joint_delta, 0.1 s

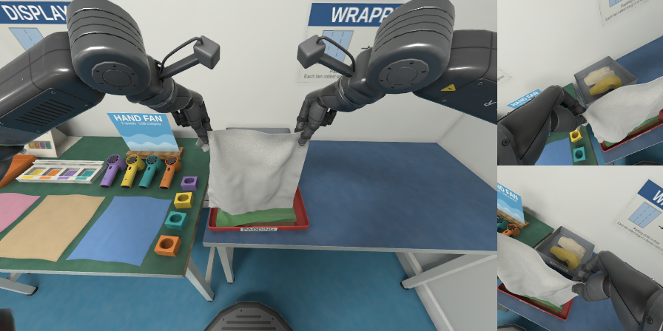R joints 114 49 -81 119 -96 83 -104, 428 -119 1164, -1 20 -98, 100 1 -1, 0, tips 15 36 125, 24 48 125, 7 49 127, -10 43 56, -22 42 51. L joints 101 42 -66 119 77 -95 79, 426 104 1163, 0 -21 -98, -100 -1 0, 0, tips 15 -44 125, 25 -48 125, 6 -49 125, -10 -43 56, -22 -42 51. Torso joints 301. Base. Head 0 42. Camera 91 5 1396, 72 0 -69, 0 -100 0

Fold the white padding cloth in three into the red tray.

R500499500499500500501500t505543477i494483491m496479486r500500500l500500500 L500501500500500500500500t506461477i492518491m498517489r500500500l500500500 B500500500
